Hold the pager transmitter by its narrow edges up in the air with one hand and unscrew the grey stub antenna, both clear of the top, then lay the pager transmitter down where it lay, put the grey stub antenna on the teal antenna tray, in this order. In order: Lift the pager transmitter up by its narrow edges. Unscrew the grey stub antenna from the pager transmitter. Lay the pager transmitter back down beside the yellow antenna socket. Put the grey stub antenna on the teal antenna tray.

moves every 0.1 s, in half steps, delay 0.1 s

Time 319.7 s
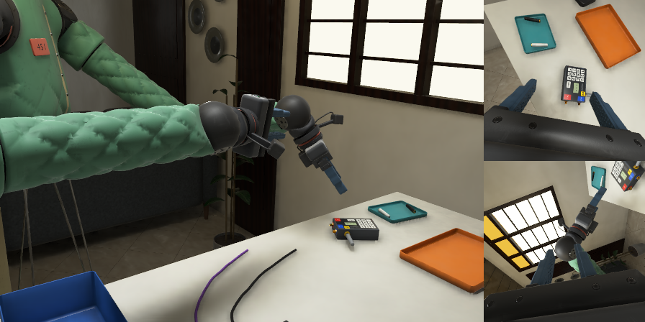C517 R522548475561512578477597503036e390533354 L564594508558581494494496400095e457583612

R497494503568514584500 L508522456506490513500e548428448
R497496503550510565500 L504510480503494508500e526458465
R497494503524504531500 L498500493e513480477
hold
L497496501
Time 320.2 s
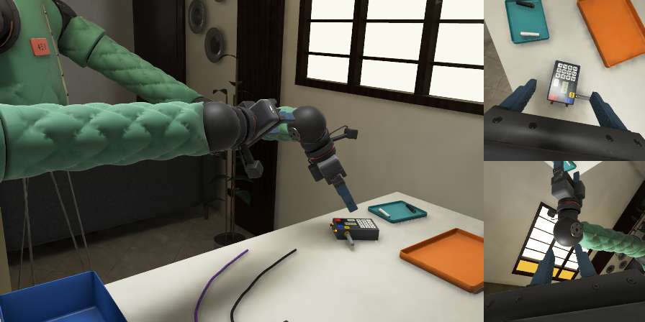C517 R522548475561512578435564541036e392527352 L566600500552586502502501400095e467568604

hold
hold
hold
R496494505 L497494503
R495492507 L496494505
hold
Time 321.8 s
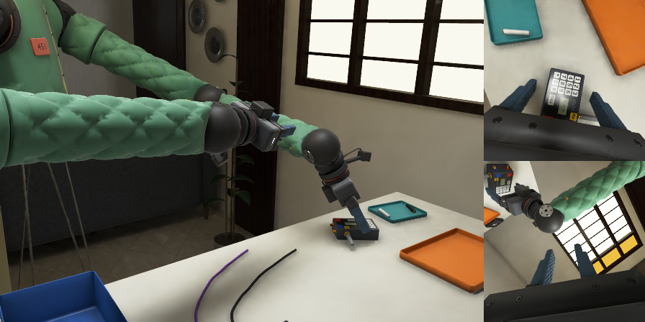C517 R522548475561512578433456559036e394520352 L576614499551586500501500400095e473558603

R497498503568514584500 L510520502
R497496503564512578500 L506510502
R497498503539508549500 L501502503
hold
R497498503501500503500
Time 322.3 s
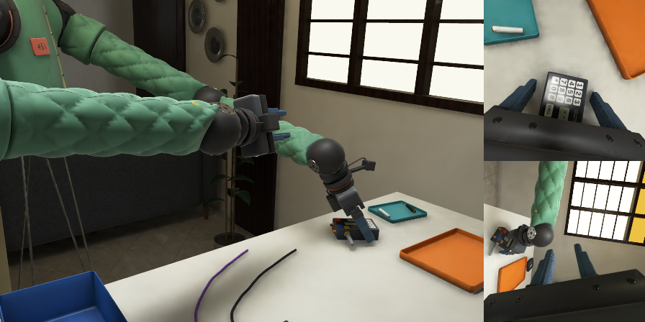C517 R522548475561512578481406529036e395516352 L578619499551586500501500400095e472559600

R497498503 L499496502501500498460
L499496502501500498460
L497496501500500500460
L497496501500500500460
L497496501500500500490
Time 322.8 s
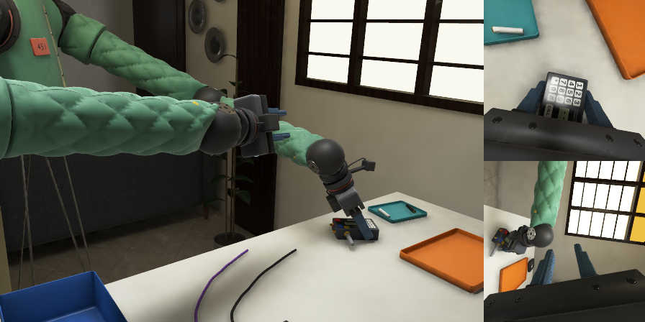C517 R522548475561512579482406529036e395516352 L578619499552586501501500400064e472559600

L497496501500500500490
L497496503500500500490
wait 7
R497498501
hold
hold
hold
R495496502526506532500 L497484501499498502500
R495496502554512566500 L497468501
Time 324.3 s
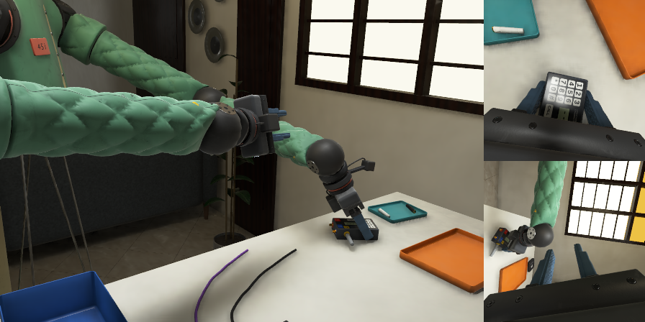C517 R522548475561512579482406529036e395516352 L578619499552586501501500400064e472559600

R497494503566514584500 L497442501497502501500
R497496503563512580500 L493422506497508501500
R497496503542508551500 L486408508497516501500
L479404509497524503500
L474402511496530505500
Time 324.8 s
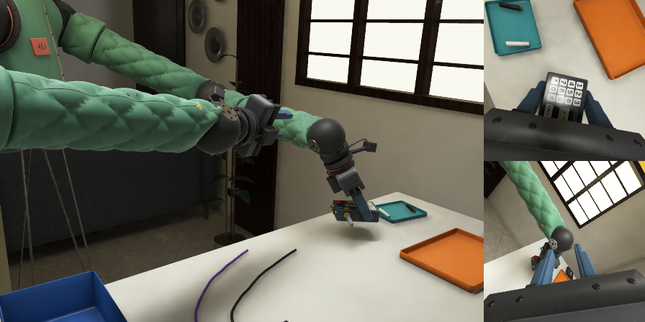C517 R522548475561512578539410483036e396512351 L577605500551586497496499400064e475554605

R499496504498500499500 L473400513495536507500
R505498510 L473400515493536506500
R511500521 L470400516493538506500
R524504537500500500500e551516518 L469404514494536504500
R534504550e569518527 L471400514494536504500
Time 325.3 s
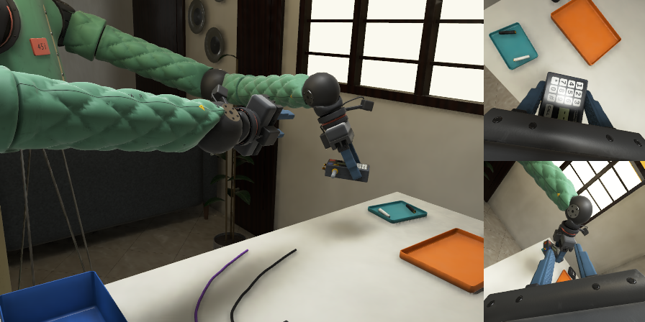C517 R523548477561512578540410482036e398513352 L571581503544588479467494406064e477546620

R542504557 L471404514493536506500
R540506556 L473408515493534506500
R530506544 L477430510496526505500
R519500529 L482450508497518503500
R505498515 L489472502
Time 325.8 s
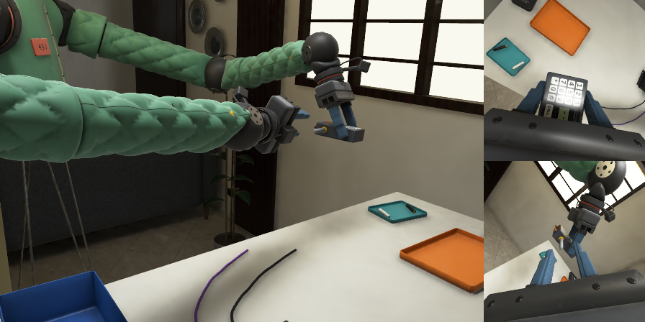C517 R533550489561512578541410482036e411520358 L564559506532588464442488419064e478538629

L495486502500504500500
hold
R497498503 L499498504
hold
hold
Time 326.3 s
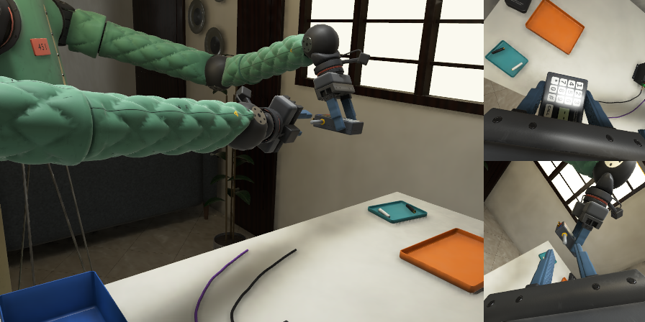C517 R534550491561512578541410482036e413521359 L563556506530588463439488422064e478536630

R502498511500500500489 L497494503
R510500519
R520502531
R526502538
R527502541
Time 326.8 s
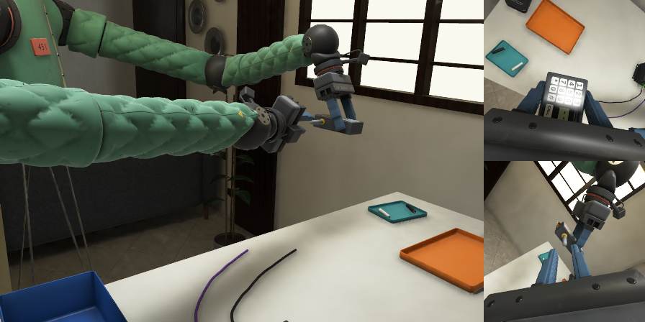C517 R537551494561512578541410482025e416523361 L563556506530588463439488422064e478536630

R524502537
R520502531
R514502529
R510500523 L497496501
R507498516 L497496501
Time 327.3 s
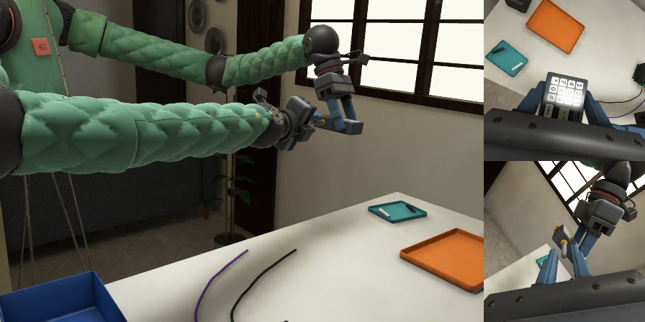C517 R543552502561512578541410482025e424528367 L563556506530588463439488422064e478536630

hold
R499498504
R497498503500500500476
hold
hold
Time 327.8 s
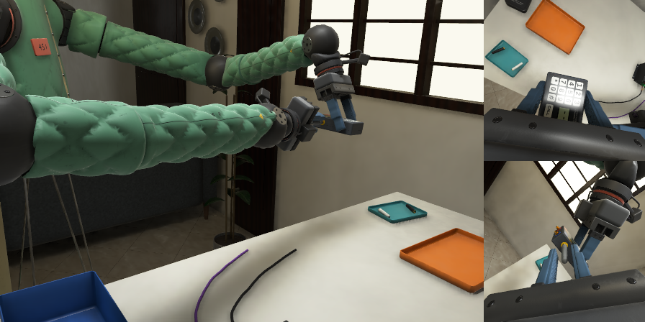C517 R545552504561512578541410482025e426529368 L563556506530588463439488422064e478536630

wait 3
R497496503
hold
hold
R496498505473494466500
R496498505446490430500
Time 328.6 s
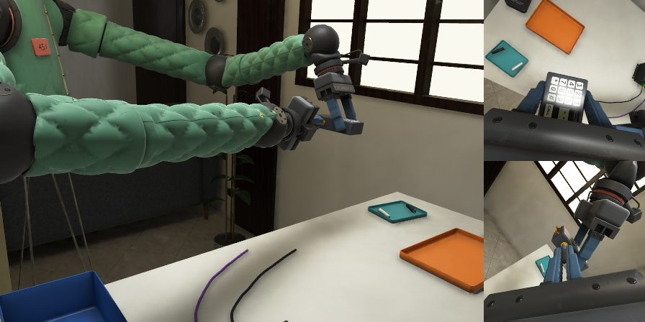C517 R545552504561512578541411482008e426528368 L563556506530588463439488422064e478536630

R497498503432486411500
R497498503430486410500 L497496501500498500500
R497496503429486412500
R496496505431486413500
R496498505431486413500
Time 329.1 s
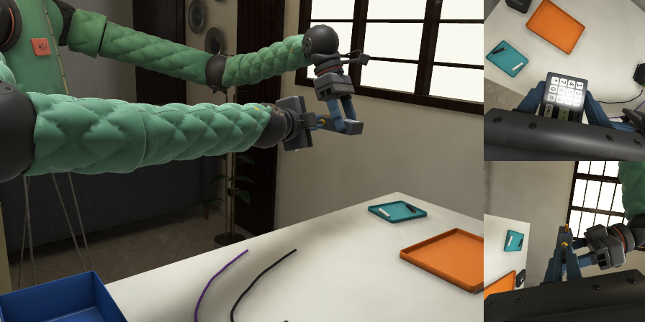C517 R545552504561512578472411535008e426528368 L563556506530588463439488422064e478536630

R499498504430486410500
R499498504431486413500
R497498503431486413500
R497496503431486413500
R497496503433486414500
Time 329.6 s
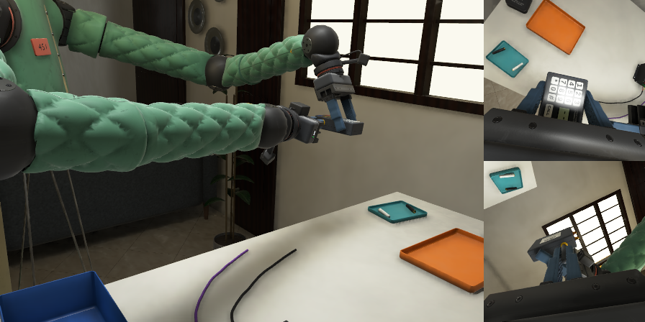C517 R545552504561512579422489562008e427527368 L563557506531588463439488422064e478536630

R499496504429486412500
R499498504433488414500
R499496504430486410500 L497494503
R497498503431486413500
R499496504431488413500
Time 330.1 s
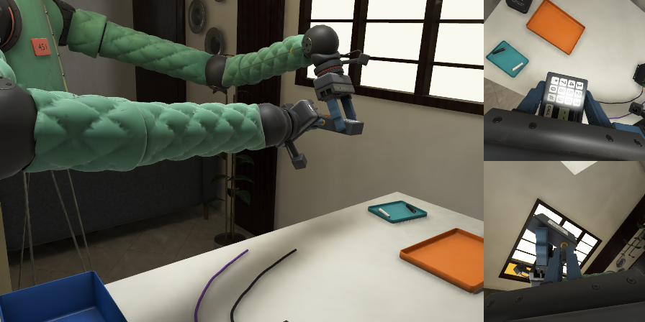C517 R545553504560512579444577531008e427527368 L563557506531588463439488422064e478536630

R498496506433488414500
R497496507431486413500
R496494509431486413500
R494492510432486411500
R494494510432486411500e497560514
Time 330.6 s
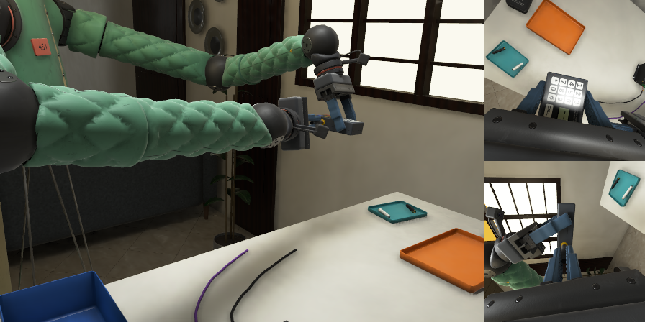C517 R545552504560512579517595472008e427525368 L563556506531588463439488422064e478536630

R494494510432486411500e496566516
R493496512431488413500e505542515
R491496512430488410500e517498511
R493496512427486407500e517482507
R493498512430486409500
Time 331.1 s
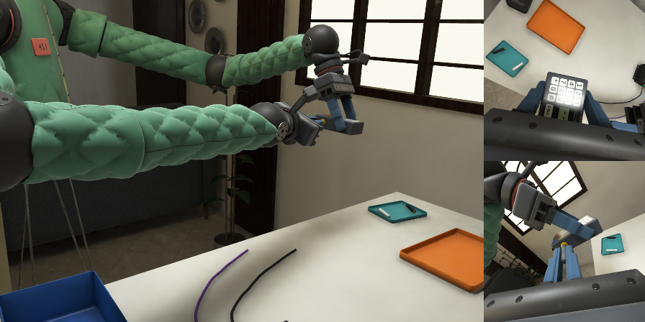C517 R545552504560513579574527439008e426531369 L564556506530588463439488422064e478536630

R495498509432486411500
R495496507431486413500
R499496504431486413500
R499496504430486410500
R497498503436488417500
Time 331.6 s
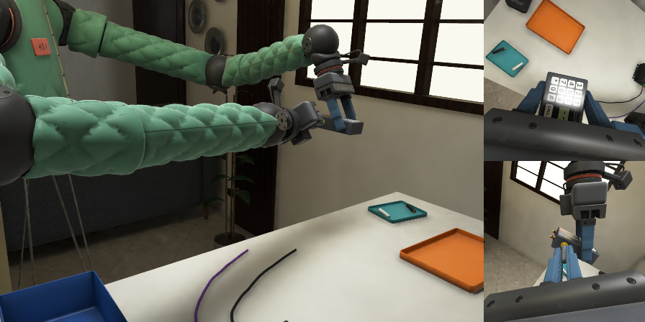C517 R545552504561512579563433462008e426529368 L563556506530588463439488422064e478536630

R494496500456492447500
R491496496483498478500
hold
hold
hold
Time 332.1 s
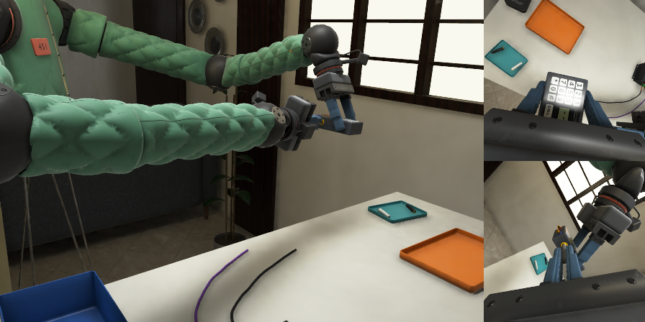C517 R544552503561512578531406490008e425529368 L563556506530588463439488422064e478536630

R496496500502500501513
hold
hold
hold
R497496501504502506500
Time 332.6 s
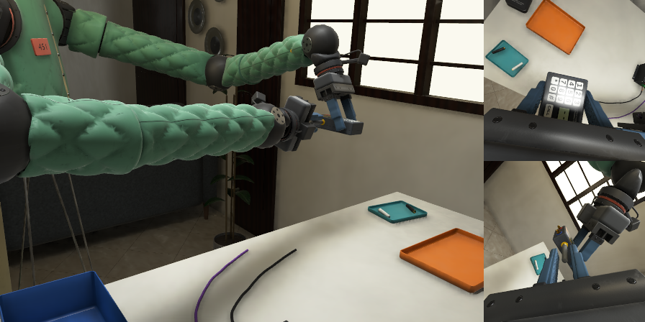C517 R544552503561512578532406490021e425528368 L563556506530588463439488422064e478536630

R497498503527506534500
R499498504553510568500
R498498506566512584500
R498496506568514589500
R495500509570514590500
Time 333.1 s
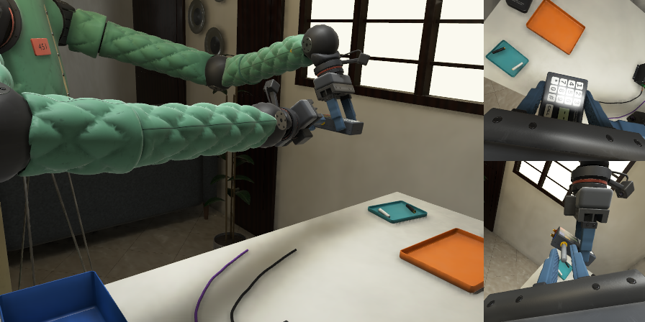C517 R544552503561512579567439457021e425528368 L563556506530588463439488421064e478536630

R494496510567514586500
R491496512559512574500
R491496512551510563500e528456506
R491496512545508556500e526450504
R496490509537508549500
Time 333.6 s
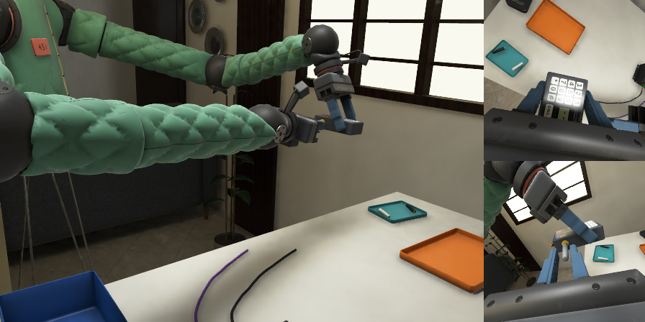C517 R544553503560512579577520439021e426528368 L563556506530588463439488421064e478536630

R490496513531506542500e506520511
R492496510527506536500e498544510
R492498510526506534500e502540511
R494492510529506537500
R493488512538508547500
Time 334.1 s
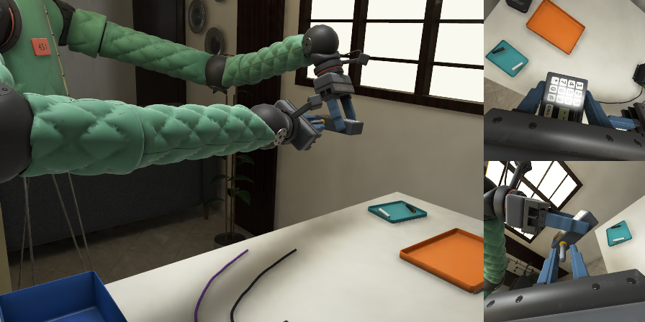C517 R544553503560512579559561446021e426528368 L563556506530588463439488421064e478536630

R494494510548510564500 L497496503
R497494507557512574500
R498496506561514580500
R499498504561514580500
R499496504562514582500
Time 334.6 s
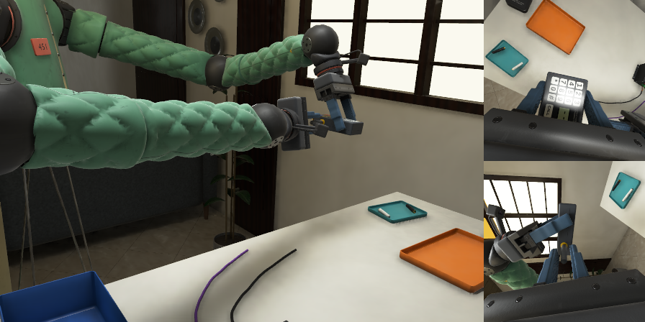C517 R544552504561512579505598481021e427526368 L563556506530588463439488421064e478536630

R499498504566514584500
R499494504569514587500
R498498506569512587500
R499494504567512586500
R499498504568514589500
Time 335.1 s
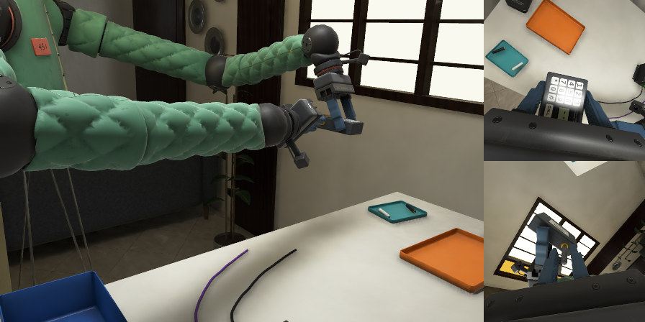C517 R545553504560512579437568538021e427526368 L563556506530588463439488421064e478536630

R499494504569514587500
R498496506560512577500
R497498503536508546500
hold
hold
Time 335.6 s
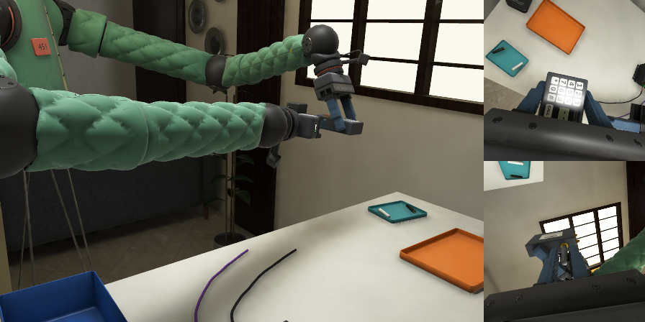C517 R545553504561512578421498562021e427527368 L563556506530588463439488421064e478536630

R499494502499500497479
hold
hold
R497496501500500500500
hold
hold
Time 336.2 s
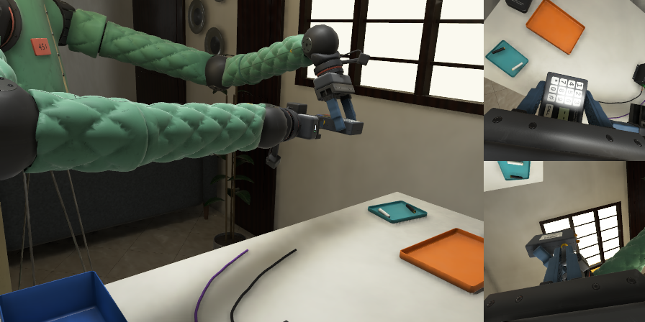C517 R545553504561512579421498561008e427527368 L563556506530588463439488422064e478536630

R497496501473494466500
R497496503446490430500
R497496503431486413500
R497496503431486413500
R497496501431486413500
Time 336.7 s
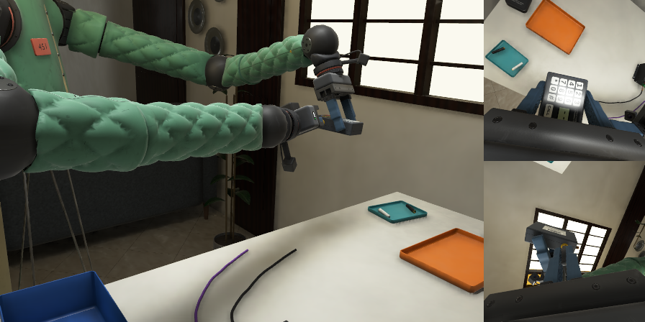C517 R545552504560512579430554546008e427527368 L563556506530588463439488422064e478536630

R497498503432488411500
R497498503432488411500
R497496503430486410500
R496494505431486413500
R495494509431486413500
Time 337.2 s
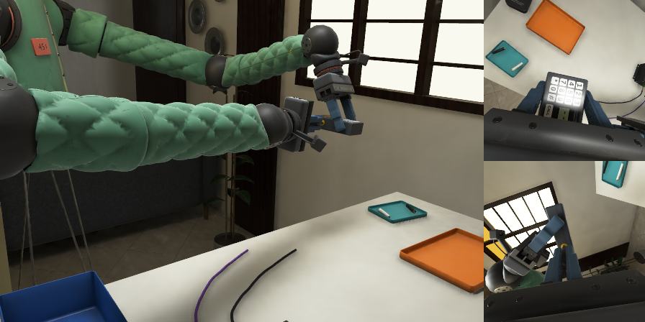C517 R545553504560512579494599490008e427527368 L563557506531588463439488422064e478536630

R494494510431486413500
R492494510432486411500e503530510
R492494510430486410500e500544511
R492496510431486413500
R492494510427486407500
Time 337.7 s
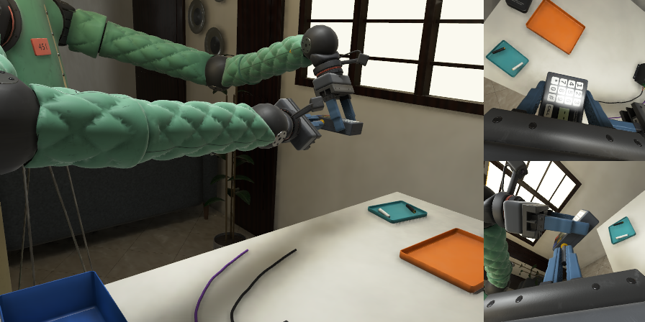C517 R545552504560512579561556445008e427525368 L563557506531588463439488422064e478536630

R492498510427486405500
R492498510433488412500
R495498509431488413500
R496500505431488413500
R497496503430488410500
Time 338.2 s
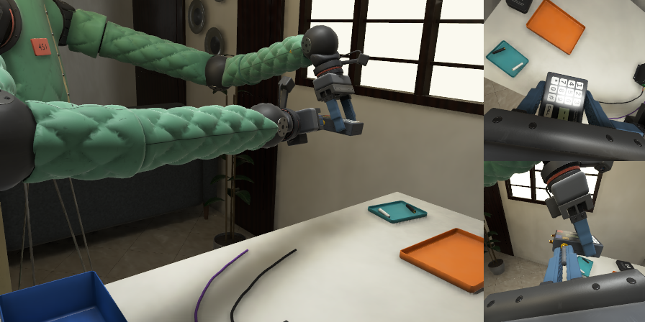C517 R545553504561512579575458449008e426531369 L563557506531588463439488422064e478536630

R497496501430488410500
R497498501431488413500
R499496502431488413500
R499498502430486410500
R499496502429486412500
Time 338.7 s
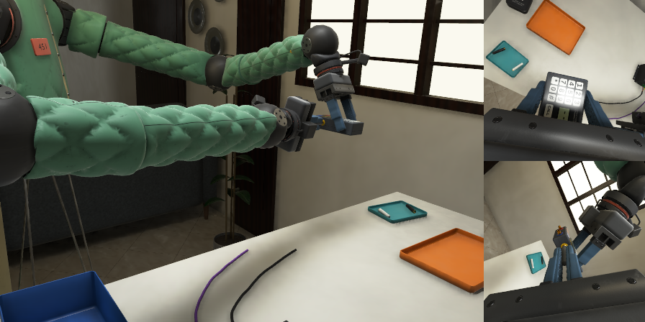C517 R545553504561512578517401502008e426529369 L563557506531588463439488421064e478536630

R497496501431488413500
R497496503431488413500
R497496501430488410500
R499496502431488413500
R499498502432486411500
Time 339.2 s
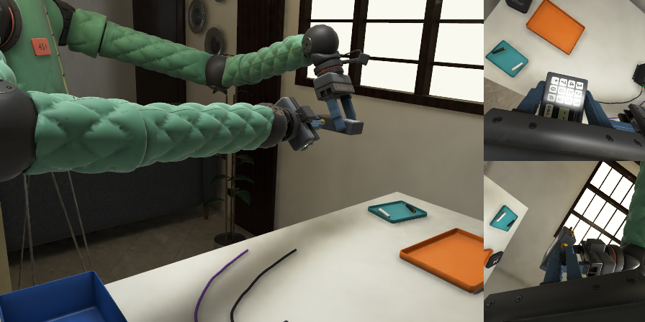C517 R545552504561512579443437553008e427528368 L563556506531588463439488422064e478536630

R499496502433486414500
R497496501435488419500
R494494500458494447500
R491494496
hold
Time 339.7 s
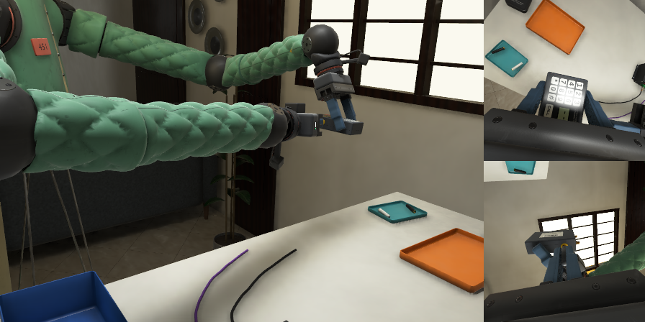C517 R545552504561512579420511560008e427527368 L563556506530588463439487422064e478536630

R494496498500500500500
hold
hold
R494496498502500501513
hold
hold
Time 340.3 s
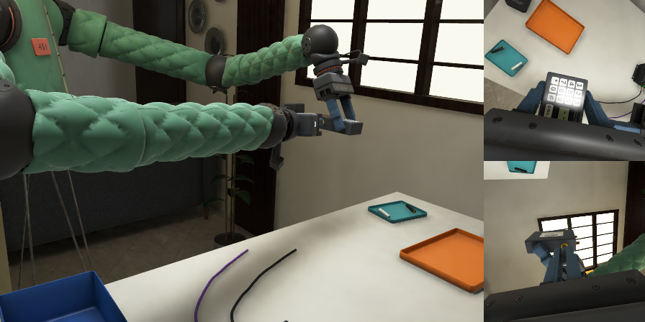C517 R544552504560512579420511559008e426527368 L563556506530588463439487421064e478536630

hold
R497496501514504518500
R499498504540508552500
R499498504560512577500
R499496504568514589500
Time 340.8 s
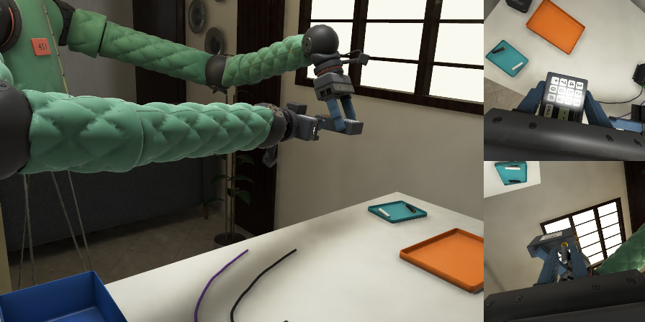C517 R544552503560512579423481562021e426527368 L563556506530588463439488421064e478536630

R497496503569514587500
R497496503569514587500
R497500503571514588500
R499496504567514586500
R495498507568514589500
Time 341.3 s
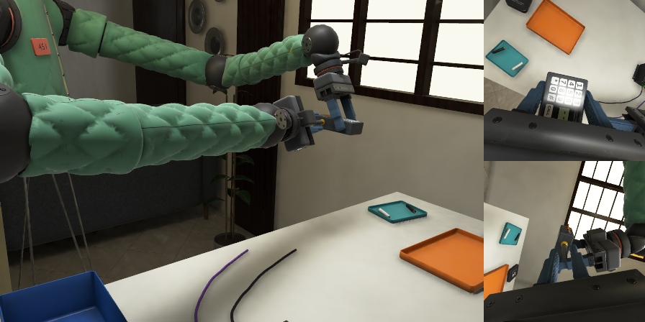C517 R544552503561512578478408531021e425528368 L563556506530588463439488421064e478536630

R494494510569512587500
R491498512565512581500
R494494510555510569500e521468506
R491498512549510562500e527462508
R494492510542510553500e516496508
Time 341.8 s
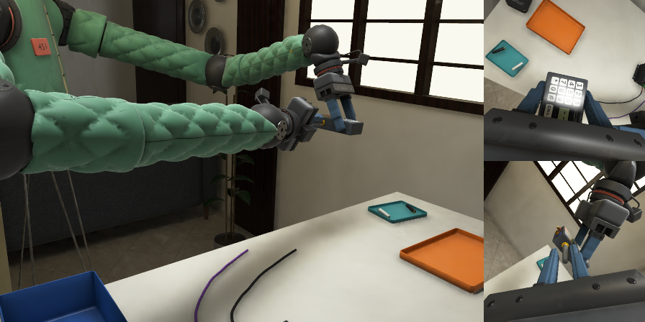C517 R544552504560512579546414477021e426527368 L563556506530588463439488421064e478536630

R494494510533508543500e504540512
R491492512529506537500e500546511
R493494508527506534500e504532512
R492494510527506536500e509516510
R494494510532508545500e512512509
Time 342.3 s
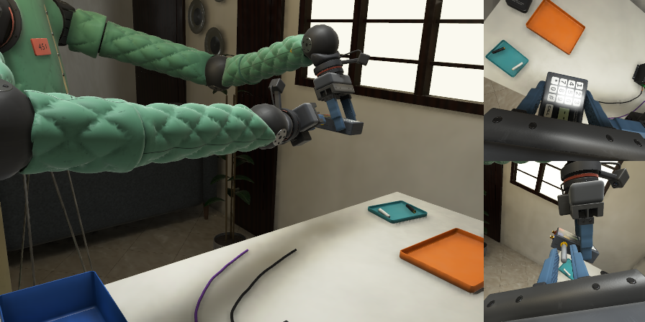C517 R544553503560512579571447453021e426527368 L563556506530588463439488421064e478536630

R496492509544510558500e509516510
R495498507558514576500e510514508
R495498507565514586500e513506511
R495494509567514586500e510508508
R494492510573516593500
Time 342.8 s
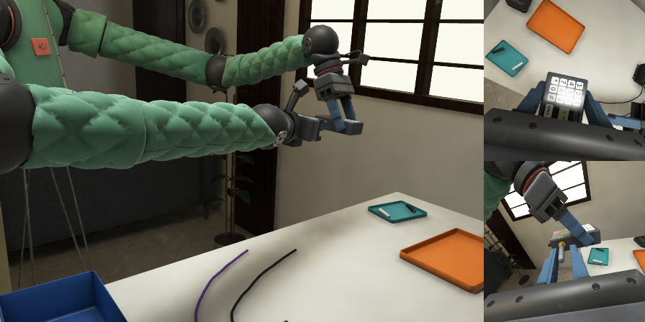C517 R545553503561513579577514438021e427525368 L563556506530588463439488421064e478536630

R495494507576516596500
R497496503573514593500
R497498503567514586500
R499494504567514586500
R499494504567514586500
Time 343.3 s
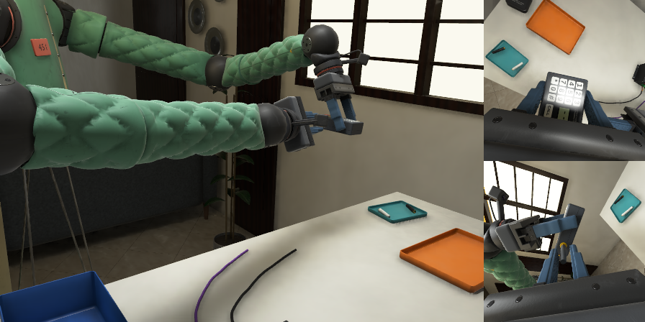C517 R544553504561513578522592468021e427526368 L563556506530588463439488421064e478537630

R499496504570514590500
R499496504571514588500
R499496504569514587500
R497498501567514586500
R499494502569514587500
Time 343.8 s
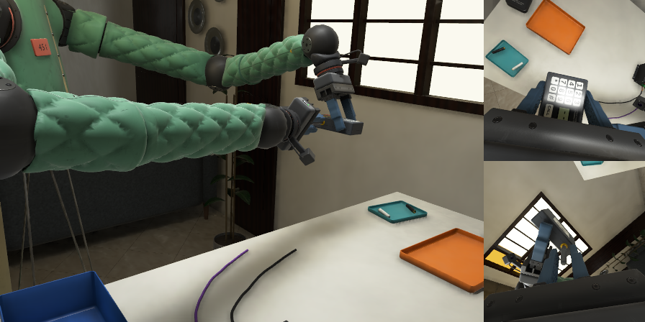C517 R545552504561512579447580528021e427527368 L563556506530588463439488421064e478537630

R497498503567514586500
R499496504569514587500
R499496504561512575500
R497498503536506544500
hold
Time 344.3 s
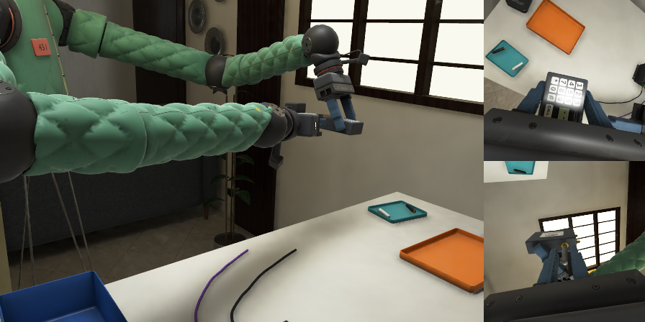C517 R545552504561512578421501561021e427528368 L563556506530588463439488421064e478536630

R497496501
R497498501498500499479
hold
R497496503
hold
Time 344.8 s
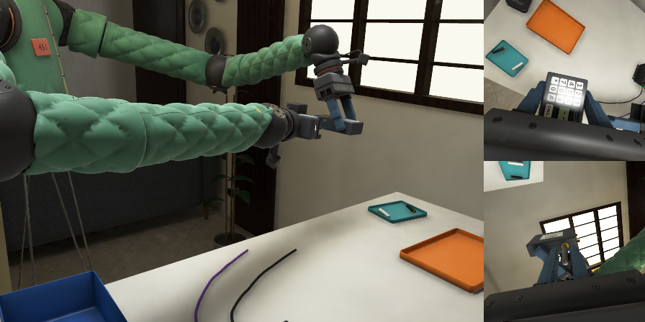C517 R545552504561512579421498561011e426528368 L563556506530588463439488421064e478536630

hold
hold
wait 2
R499496504473496466500
R499496504446490430500
R499496502433486414500
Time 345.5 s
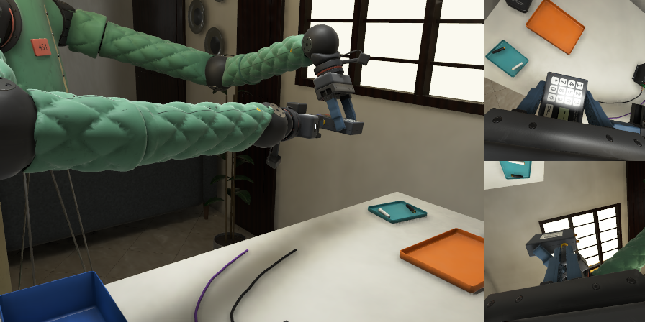C517 R545552504561512579420509560008e427527368 L563556506530588463439488422064e478536630

R497498501430486410500
R497496501432488411500
R497498503432488411500
R499496504431486413500
R499496504431486413500
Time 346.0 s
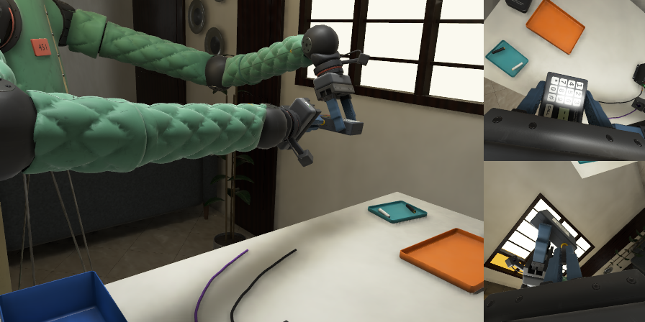C517 R545553504561512579457588520008e427527368 L563557506530588463439488422064e478537630

R499496504430488410500
R497498503430488410500
R497496501429486412500
R499496502433486414500
R499496502431486413500
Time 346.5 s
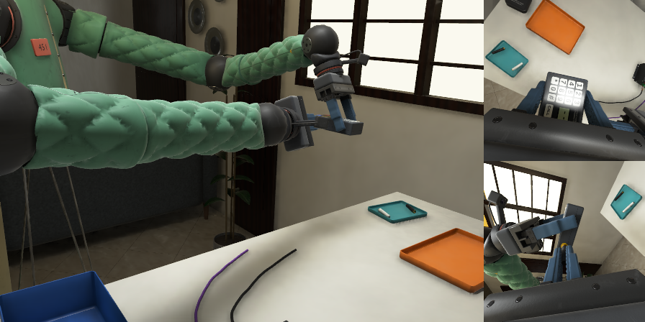C517 R545552504560512579532587462008e427525368 L563557506530588463439488422064e478537630

R499498504433488414500
R499496504433488414500
R496496505432488411500
R495492507430486410500
R495492509430486410500
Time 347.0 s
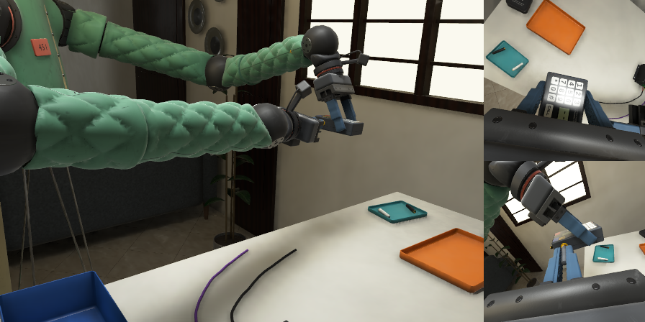C517 R545552504560512579579506439008e427526368 L563557506531588463439488421064e478537630

R494492510433488414500
R493494512432488411500e509522510
R493494512433488414500e511516511
R494498510433488414500
R494498510432488411500
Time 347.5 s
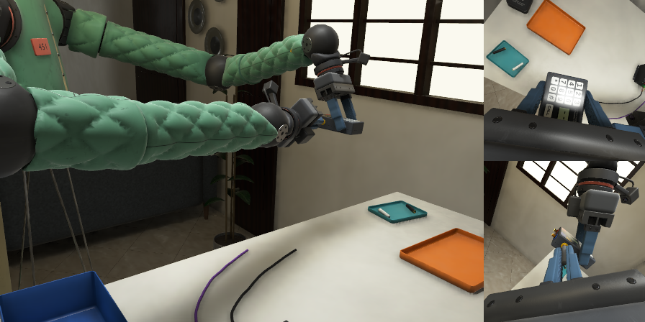C517 R545552504560512579553420472008e427527368 L564556506531588463440488421064e478536630

R494496510433488414500
R495496509432486411500
R495496507432486411500
R498496506432488411500
R499498504432488411500
